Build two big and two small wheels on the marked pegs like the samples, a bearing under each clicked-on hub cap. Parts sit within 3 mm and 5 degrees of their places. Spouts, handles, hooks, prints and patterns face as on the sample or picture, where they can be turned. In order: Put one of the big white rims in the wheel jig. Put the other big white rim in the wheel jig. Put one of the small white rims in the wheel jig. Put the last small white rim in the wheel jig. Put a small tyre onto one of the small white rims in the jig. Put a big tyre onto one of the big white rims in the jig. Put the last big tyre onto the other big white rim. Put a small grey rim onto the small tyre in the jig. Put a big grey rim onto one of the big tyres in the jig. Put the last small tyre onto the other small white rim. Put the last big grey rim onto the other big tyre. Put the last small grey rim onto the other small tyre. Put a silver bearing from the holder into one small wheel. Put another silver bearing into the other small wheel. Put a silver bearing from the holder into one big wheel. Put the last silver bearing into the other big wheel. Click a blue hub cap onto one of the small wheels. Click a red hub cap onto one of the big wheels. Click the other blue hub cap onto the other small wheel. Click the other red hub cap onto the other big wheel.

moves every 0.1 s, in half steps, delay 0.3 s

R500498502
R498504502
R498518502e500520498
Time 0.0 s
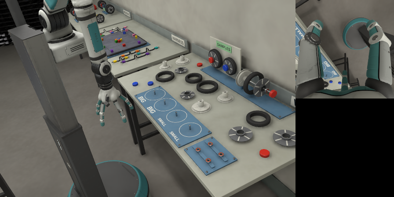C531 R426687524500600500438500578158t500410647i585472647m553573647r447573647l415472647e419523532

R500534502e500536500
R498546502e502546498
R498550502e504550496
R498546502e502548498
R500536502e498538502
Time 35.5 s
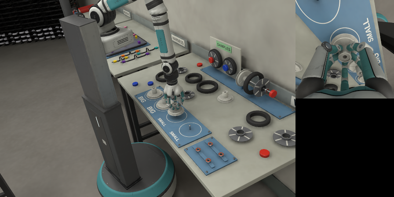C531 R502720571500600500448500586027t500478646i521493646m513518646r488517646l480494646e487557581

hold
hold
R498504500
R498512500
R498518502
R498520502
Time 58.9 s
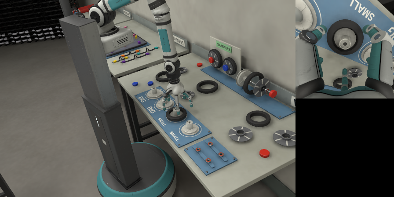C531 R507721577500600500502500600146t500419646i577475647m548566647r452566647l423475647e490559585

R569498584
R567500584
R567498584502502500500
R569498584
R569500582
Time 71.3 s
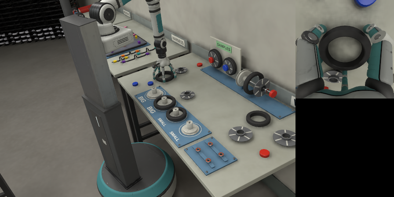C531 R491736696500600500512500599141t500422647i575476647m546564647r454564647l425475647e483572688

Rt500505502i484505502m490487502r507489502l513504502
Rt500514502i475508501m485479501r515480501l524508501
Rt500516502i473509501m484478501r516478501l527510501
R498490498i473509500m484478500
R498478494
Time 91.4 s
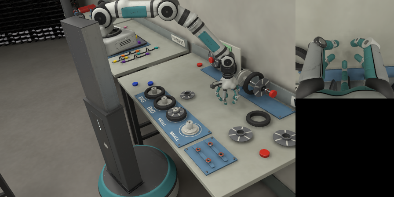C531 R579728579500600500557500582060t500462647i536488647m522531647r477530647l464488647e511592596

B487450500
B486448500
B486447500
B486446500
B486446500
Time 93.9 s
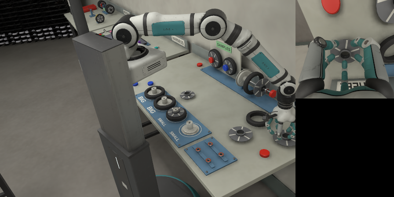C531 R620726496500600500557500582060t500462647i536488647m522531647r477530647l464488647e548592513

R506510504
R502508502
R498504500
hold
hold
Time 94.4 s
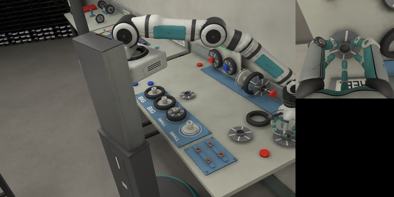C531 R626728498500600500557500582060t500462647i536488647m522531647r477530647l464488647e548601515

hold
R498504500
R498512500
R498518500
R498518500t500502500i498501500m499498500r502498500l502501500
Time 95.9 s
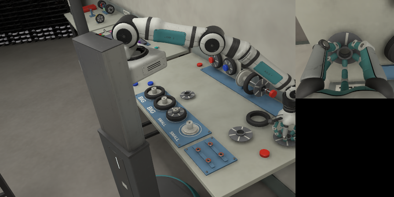C531 R626734498500600500557500582044t500470647i527491648m518524648r483524648l473491648e547609515

R494476502i484506492
R488458510
R479446519500502500500
R461444533500504500500
R443448548500504500500
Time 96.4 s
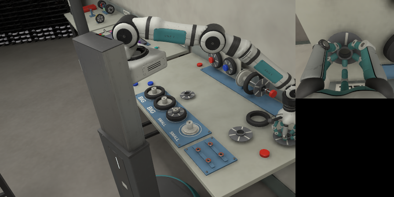C531 R626732498500600500557500582041t500471647i527491646m517523647r484523647l473491647e548606515

R432456560500504500500
R424466568500504502500
R418476573500506502500m488486492l517504492
R416484573
R416490573502504502500
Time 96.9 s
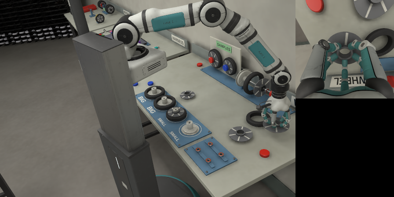C531 R615719509501600500560500580041t500472647i527491646m517523647r484523647l473492647e549578519

R418492573502506502500
R418494575
R418498575500504500500
R418498573500504500500
R418498573500504500500
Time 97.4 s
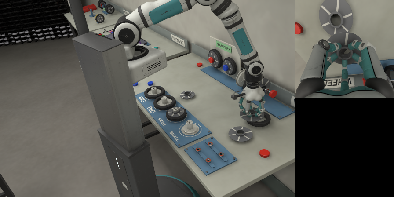C531 R592715529500600500564500577041t500471647i527491646m517523647r483523647l473491647e545561530

R418498573500504500500
R416500573502506502500
R418498573502506502500
R418498573
R418498573500504500500
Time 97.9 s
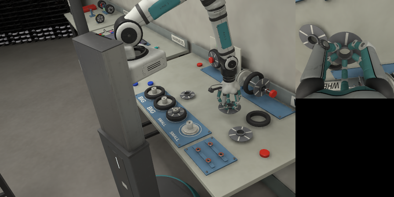C531 R570715550501600499567500575041t500471647i527491646m517523647r483523647l473491647e542554546

R418498573
R420498572500504500500
R420500570500506500500
R418500571500506500500
R418498573500504500500
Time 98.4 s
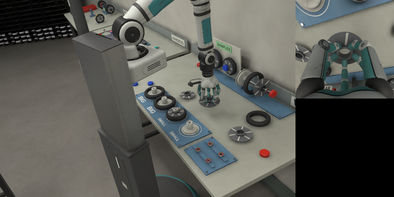C531 R547715570500600500570500572041t500471647i527491646m517523647r483523647l473491647e534551565

R420498572500504500500
R422498572500504500500
R422496572502504502500
R422496572502504502500
R424496572502504502500
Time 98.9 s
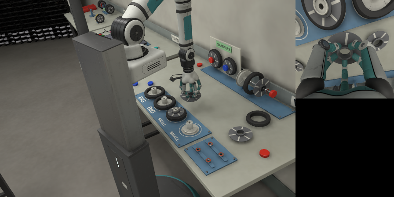C531 R525715591501600500573500568041t500471647i527491646m517523647r483523647l473491647e520551587

R424498572502504502500
R434498564502504502500
R446496554500504502500
R451496550500504500500m488487492
R442498558
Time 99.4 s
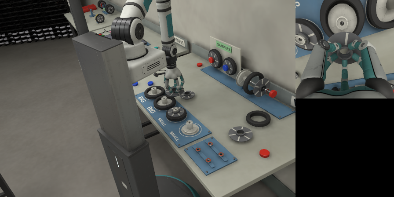C531 R502715611500600500576500565041t500471647i527491646m517523647r483523647l473491647e498551603

R428498568500504500500
R426498568500506498500
R434500558
R447502546502504502500
R459504533502504502500
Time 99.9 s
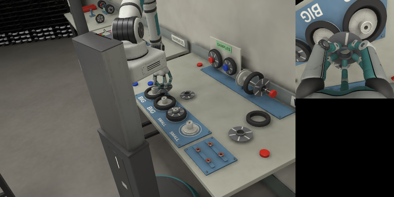C531 R485715627500600500578500562041t500472647i527492646m517523647r483523647l473491647e481552610

R475506521
R488508510
R496506502
R498502498
hold
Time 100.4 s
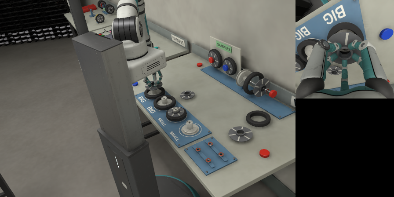C531 R472717639500600500580500560041t500472647i527492646m517523647r483523647l473491647e469555614

hold
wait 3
R502500496
R504500494i484505493r512486491
hold
hold
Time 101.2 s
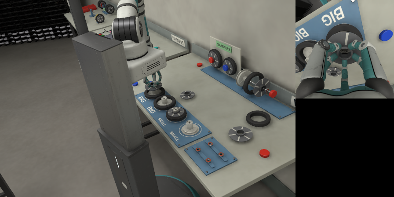C531 R471718640500600500580500560041t500472647i527492646m517523647r483523647l473491647e469556614

hold
R498504498
R498510498
R500514498
R500518498
R500524498
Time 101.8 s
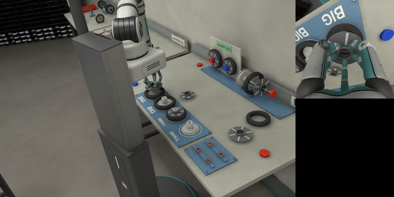C531 R471719640500600500580500560041t500471647i527491646m517523647r483523647l473491647e469557614

R500526498t500510496i488503495m491490495r510489494l513503494
R500524496t500503498i496501498m497496498r503496498l505501498
R500518496t500499500i501500500m500501500r499500500l499500500
R500508498
hold
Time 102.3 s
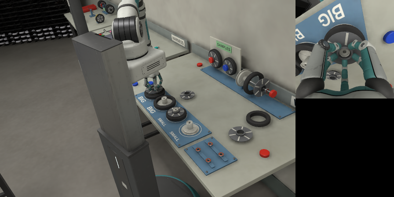C531 R471725640500600500580500560041t500471647i527491646m517523647r483523647l473491647e469563617

Rr501500500
hold
Rt500499500i501500500m501501500r500501500l499500500
Rt500495500i505498500m503504500r497505500l495498500
R500496496t500492500i508497500m505506500r495508500l491497500
R500494496t500492499i508497499m505507499r495508499l491497499
R500490498t500497500i504499500m502503500r497504500l496499500
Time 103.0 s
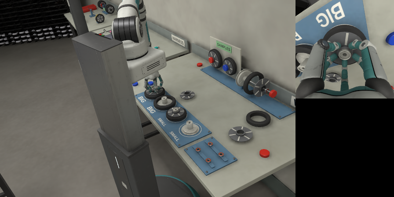C531 R471727640500600500580500560045t500470647i529491647m518525647r482524647l472491647e470565617

R500482498i501500500r500501500
R502472496t500498500i503499500m501502500r499502500l498499500
R514466486t500494500i506498500m504505500r497504500l494498500
R531466475t500491500i509497500m506508500r494507500l491497500
R555478458t500489500i510496500m507509500r493509500l489497500
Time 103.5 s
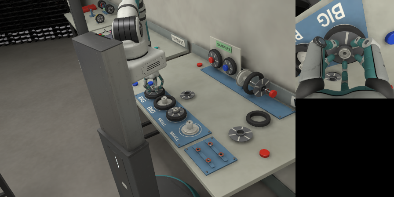C531 R471725640500600500580500560061t500462647i536488646m522531647r477531647l464488647e470563617

R572490444t500489500i511496500m507509500r493509500l489496500
R582496437t500489500i511496500m507509500r493510500l489496500
R584496435t500489500i512496500m507510500r493510500l489496500
R584496435t500488500i512496500m507510500r493510500l489496500
R582498437t500488500i512496500m507510500r493510500l488496500
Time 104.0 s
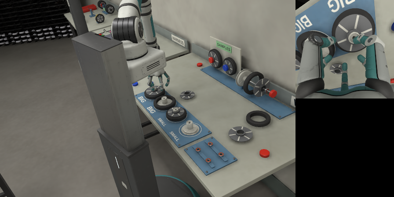C531 R483719631500600500580500560084t500450647i547485646m529540647r471540647l453485647e479556613

R582498437t500488500i511497500m507510500r493510500l488496500
R584498437t500489500i511497500m507510500r493510500l489497500
R586496439l492498500
R586496437
R584496439
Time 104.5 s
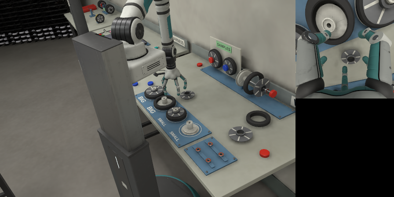C531 R506719614500600500580500560119t500432647i564479647m540554647r460555647l436479647e501555604

R584496439
R586496441
R588496441
R588496439
R586496437
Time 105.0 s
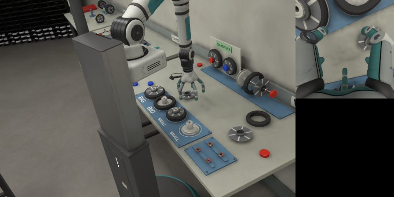C531 R529719596500600500580500560135t500425647i571477647m544561647r456561647l428477647e521555588

R584498435500500500500
R582500435
R582500437
R582498437
R582498437
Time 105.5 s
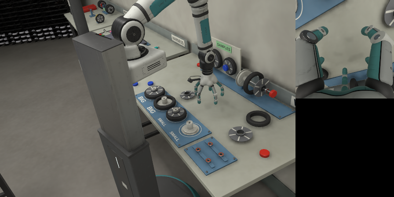C531 R554718580500600500580500560135t500425647i571477647m544561647r456561647l428477647e535556570

R582500437
R582502437
R582502437
R580504438
R580508440
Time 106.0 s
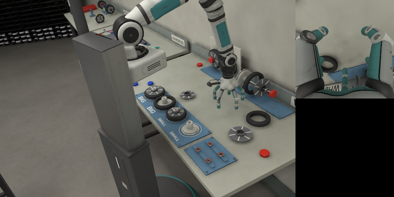C531 R577719563500600500580500560135t500425647i571477647m544561647r456561647l428477647e543561553

R574512444
R565516450
R549522462
R533524475
R518520487
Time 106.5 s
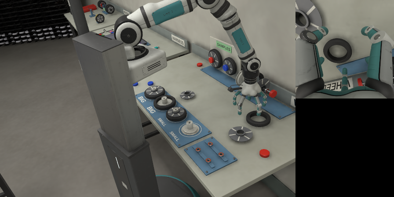C531 R600721546500600500580500560135t500425647i571477647m544561647r456561647l428477647e548571541

R504516496
R498510500
hold
hold
R498498500
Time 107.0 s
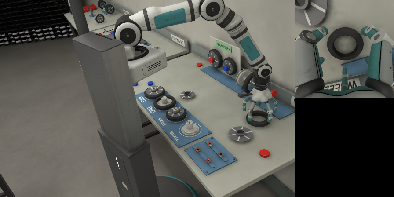C531 R608727540500600500580500560135t500425647i571477647m544561647r456561647l428477647e550581537

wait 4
R496498502
hold
hold
hold
R498508502
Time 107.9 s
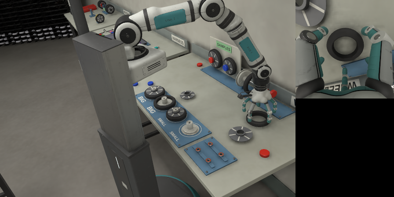C531 R608728540500600500580500560135t500425647i571477647m544561647r456561647l428477647e550581537

R496520502
R496526500
R498528500t500503500i499500500m500499500r500499500l501500500
R498522500t500506500i495501500m497497500r502496500l504501500
R498514500t500509500i492502500m495494500r504494500l507502500
Rt500510500i490503500m494492500r506492500l510503500
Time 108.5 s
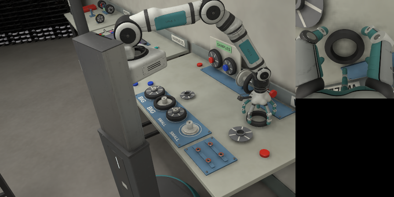C531 R608732540500600500580500560135t500425647i571477647m544561647r456561647l428477647e550585537

Ri490503500m494491500r507491500l511503500
Rt500498500i496502500m498496500r503497500l504501500
Rt500493500i499500500m500499500r501500500l500500499
Rt500501500i490504500m494492500r506493500l509503500
Rt500511500i480507499m488484499r512484499l519507499
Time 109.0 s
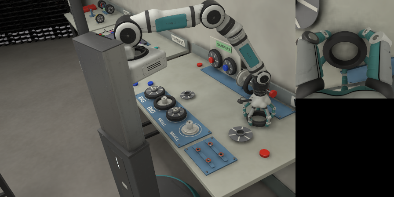C531 R608736540500600500580500560117t500435647i562480647m539554647r461554647l437480647e551589537

Rt500517500i474509497m484478498r516478498l526509498
hold
Ri474510497
R496488500r516480497l525509497
R494476500
R484462498m484480497
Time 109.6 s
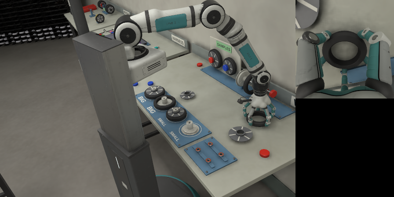C531 R608736540500600500580500560113t500435647i561479647m538551647r462551647l439479647e551589537

R468450499
R444446498
R422450498
R410460497
R402470497
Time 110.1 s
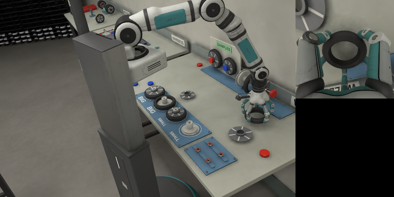C531 R605728540500600500580500560113t500435647i561479647m538551647r462551647l439479647e550579537

R398480497
R398486495
R398490495
R398494495
R398496497
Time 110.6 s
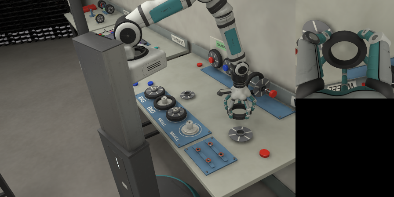C531 R580719539501600500580499560113t500435647i561479647m538551647r462551647l439479647e545560537

R398498497
R398498495
R396500495500500502500
R398502495
R400502497
